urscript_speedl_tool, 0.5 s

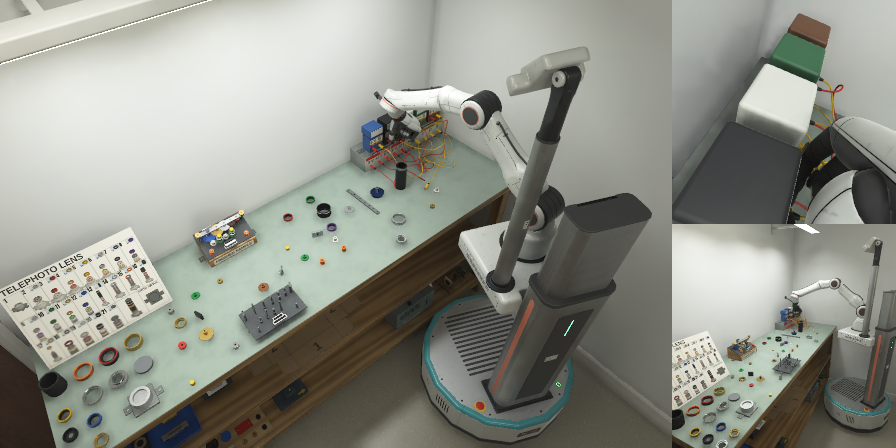R 194 1182 1637, -26 96 10, 84 18 51, 0, tips 24 56 154, 28 80 157, 9 64 89, -15 61 80, -31 59 73. Base. Camera 2110, -5 72 69, 100 7 0

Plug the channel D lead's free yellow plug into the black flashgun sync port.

speedl(in_tool([0.014, -0.003, 0.003, 0.00, 0.02, -0.01]), a=5)
rq_move(255)
set_thumb([0.000, 0.000, 0.000])
set_index([0.000, 0.000, 0.000])
set_middle([0.000, 0.000, 0.000])
set_ring([0.000, 0.000, 0.000])
set_little([0.000, 0.000, 0.000])
set_base([0.000, 0.000, -0.002])
